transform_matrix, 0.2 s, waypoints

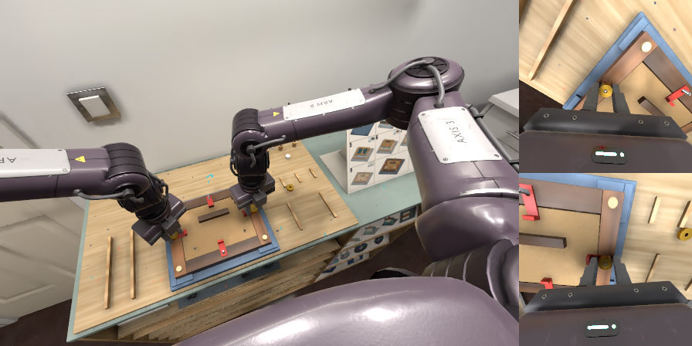R 430 -121 72, 0 0 -100, 20 -98 0, 27. L 428 109 71, 0 0 -100, 59 -81 0, 22. Base. Camera 127 -27 633, 58 -22 -78, -35 -94 0
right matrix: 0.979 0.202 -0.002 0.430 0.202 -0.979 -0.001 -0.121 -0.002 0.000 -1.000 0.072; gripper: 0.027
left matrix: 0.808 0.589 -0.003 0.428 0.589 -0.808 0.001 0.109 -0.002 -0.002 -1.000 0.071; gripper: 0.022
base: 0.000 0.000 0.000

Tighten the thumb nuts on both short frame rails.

right matrix: 0.979 0.205 -0.003 0.430 0.205 -0.979 0.000 -0.121 -0.003 0.000 -1.000 0.072; gripper: 0.037
left matrix: 0.806 0.592 -0.003 0.429 0.592 -0.806 0.001 0.109 -0.002 -0.003 -1.000 0.070; gripper: 0.037
